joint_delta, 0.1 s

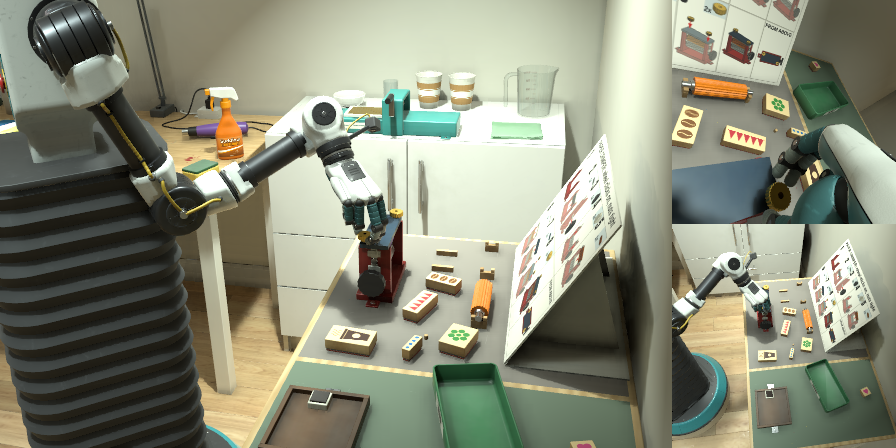R joints 17 -1 97 -39 -103 69, 442 -324 136, 1 1 -100, 15 -99 -1, 30, tips 15 25 124, 24 70 125, 6 69 125, -10 40 66, -21 39 59. Torso joints 424. Base. Camera -113 -1438 728, 37 83 -42, 90 -42 -4

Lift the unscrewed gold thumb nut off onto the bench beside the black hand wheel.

R536496444476441601493t500503500i500497500m500497500r500500499l500500500 B500500500
